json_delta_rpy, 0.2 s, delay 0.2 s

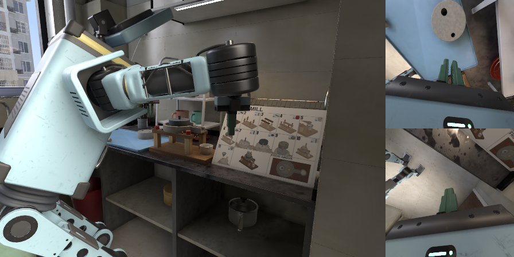R 433 -354 201, 1 -1 -100, 85 -52 1, 0. L 527 397 166, -1 0 -100, 92 -38 0, 8. Base. Camera -155 -873 363, 62 76 -19, 78 -63 1

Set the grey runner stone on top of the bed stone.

{"left": {"position": {"x": -0.9, "y": 7.1, "z": -3.1}, "grip": 0.36}}
